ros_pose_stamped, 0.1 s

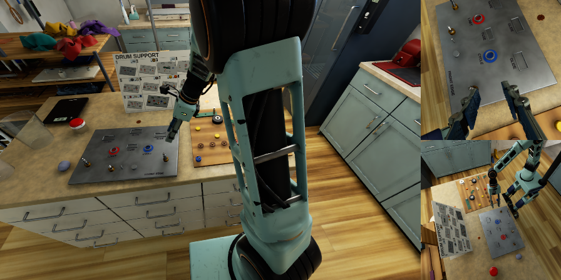R 489 209 126, 5 46 -88, 99 -11 0, 44. Base. Camera -3 123 611, 66 -10 -74, -15 -99 0
pose: {position: {x: 0.4885, y: 0.2088, z: 0.1263}, orientation: {x: -0.723, y: -0.647, z: -0.180, w: 0.160}}
gripper: {position: 0.0440}
base: {forward: 0.0000, left: 0.0000, turn_left: 0.000}

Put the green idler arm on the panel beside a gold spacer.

pose: {position: {x: 0.5315, y: 0.1762, z: 0.1342}, orientation: {x: -0.718, y: -0.653, z: -0.177, w: 0.163}}
